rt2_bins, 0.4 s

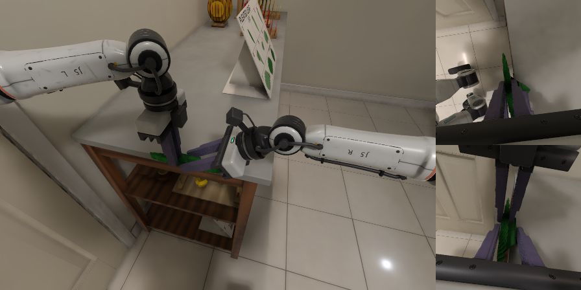R 453 142 17, 9 82 -57, 99 -10 1, 39. L 447 177 30, 0 0 -100, 100 -10 0, 15. Base. Head 10 46. Camera 149 14 406, 69 12 -72, 17 -99 0

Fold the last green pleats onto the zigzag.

0 128 128 128 128 127 128 182 128 128 128 128 128 128 255 128 128 128 128 128
